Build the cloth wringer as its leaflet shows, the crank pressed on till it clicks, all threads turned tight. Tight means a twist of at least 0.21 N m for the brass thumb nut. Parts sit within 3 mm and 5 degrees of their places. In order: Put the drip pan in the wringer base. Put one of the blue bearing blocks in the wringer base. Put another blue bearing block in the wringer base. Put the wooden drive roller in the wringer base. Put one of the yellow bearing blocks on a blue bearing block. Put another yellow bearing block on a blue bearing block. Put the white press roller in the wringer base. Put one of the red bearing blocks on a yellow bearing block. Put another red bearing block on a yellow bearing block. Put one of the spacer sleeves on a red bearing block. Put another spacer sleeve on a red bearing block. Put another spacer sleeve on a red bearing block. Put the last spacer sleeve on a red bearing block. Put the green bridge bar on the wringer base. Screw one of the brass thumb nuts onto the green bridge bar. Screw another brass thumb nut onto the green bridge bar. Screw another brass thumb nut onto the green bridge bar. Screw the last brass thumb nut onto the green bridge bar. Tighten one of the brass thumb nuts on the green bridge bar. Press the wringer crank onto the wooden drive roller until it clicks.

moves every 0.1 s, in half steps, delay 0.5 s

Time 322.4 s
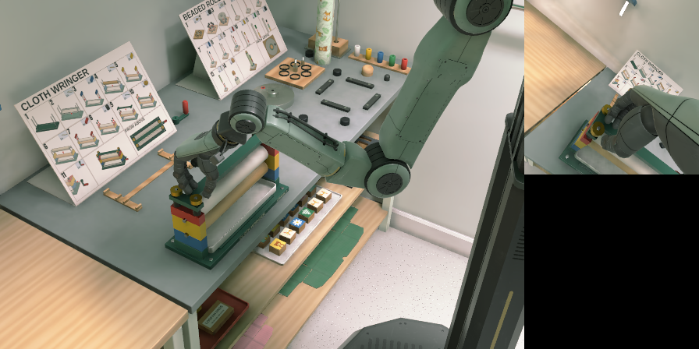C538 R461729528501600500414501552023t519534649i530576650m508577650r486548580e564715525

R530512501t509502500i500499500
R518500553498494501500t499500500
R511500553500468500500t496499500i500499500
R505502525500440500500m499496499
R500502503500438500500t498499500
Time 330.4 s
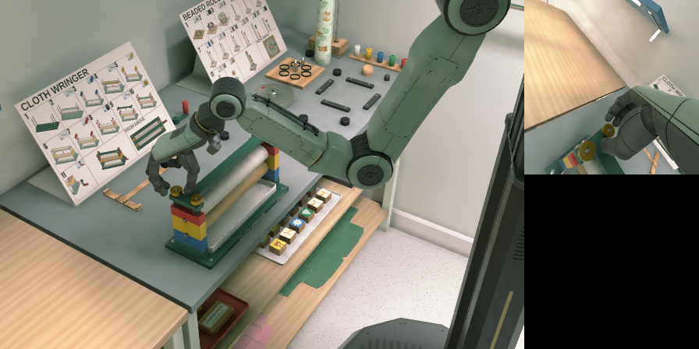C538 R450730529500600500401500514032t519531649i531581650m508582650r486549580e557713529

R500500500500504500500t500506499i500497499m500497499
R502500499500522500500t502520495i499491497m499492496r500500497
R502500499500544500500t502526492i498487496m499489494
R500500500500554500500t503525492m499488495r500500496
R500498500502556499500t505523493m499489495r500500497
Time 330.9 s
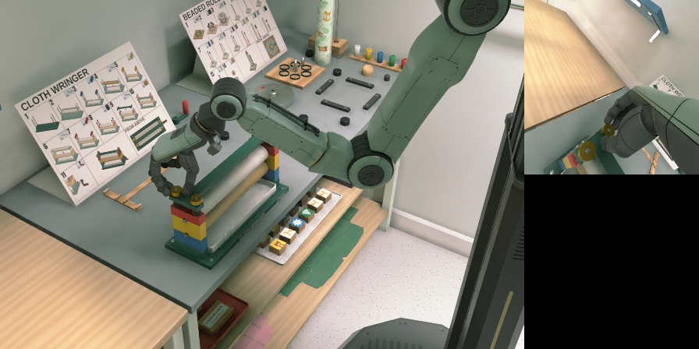C538 R450730529500600500401500514022t520533649i531575650m508574650r486549580e557713529

R500498500502556499500t508524492m499488494r500500497
R500500500500556500500t510527490i498488495m499486493r500500497
R501498502500556500500t513531488i498487495m499484492r500501497
R500498500502556499500t514532488i497486495m499484492r500501497
R496498498502556499500t515530488i496484494r500501497
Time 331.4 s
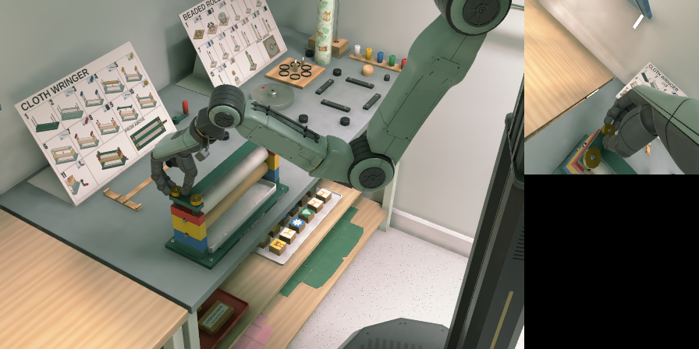C538 R450730529500600500409500541017t516537648i531573650m508572650r486549577e556712526

R497498500500552500500t517530489m500487494r500501497
R498498501500532500500t520530489r500501497
hold
Rt523531488m499486493r500501499
hold
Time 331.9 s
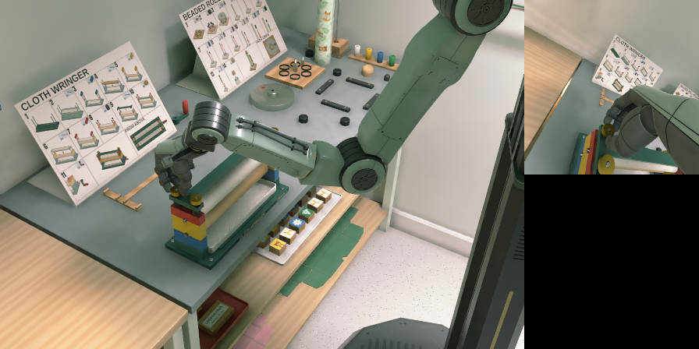C538 R450730529500600500443500582013t511539647i532572649m507570648r486550572e548709521

Rt524531487i496484494
hold
R497498500t518525492i497488495m499489495
Rt507508499i499496499m499496499
Rt499500500i499500500m500501500
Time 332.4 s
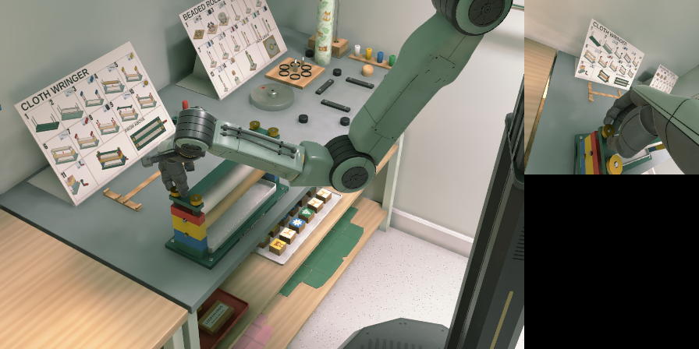C538 R450730529499600501463499593013t509539647i532571649m509570649r486551568e544706518

Rt500499500i500501500
Ri500501500
R500498500500502500500t502500500i500501500m500501500
Rt502498500i500503500m500503500
Rt506494501i500508500m500509500r500499503
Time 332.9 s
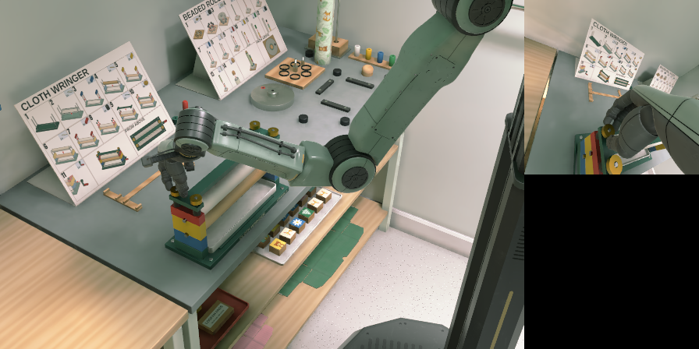C538 R450730529500600501463499593014t509538647i532572649m508571649r486552568e544706518

Rt510493501i499509500m500509500r500499506
Rt510495501i499505500r500499506
Rt506499501m500502501r500499506
Rr500499505
Rr500498505
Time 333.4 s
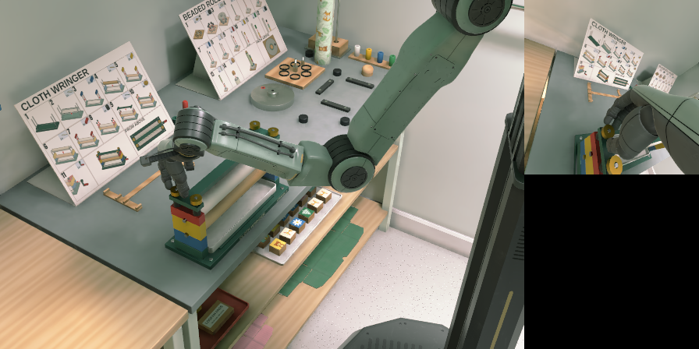C538 R450730530499600501465499594021t508535647i532575649m508574649r486552568e543705518

hold
Ri500500501
hold
hold
R501478502
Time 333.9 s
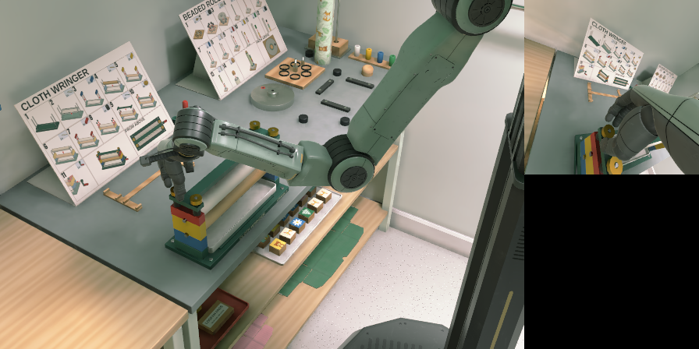C538 R450730529500600501465499594033t519530649i531582649m508582650r486549577e543705518

R502454506500498500500
R507434523500492500500
R514426541499486498500
R520432561499480498500
R525448576500476500500
R528464583500472500500
R531474589500470500500
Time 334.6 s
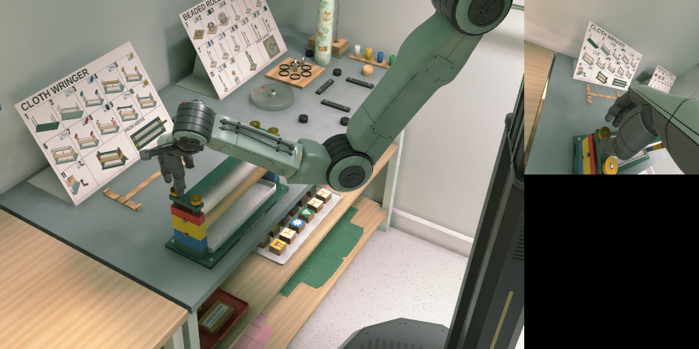C538 R450725530499600501464499593033t519530649i531582650m508582650r486548579e542705518

R532484591502470499500
R530488592502470499500
R530492592500470500500
R530492592501470502500
R532494594501470502500
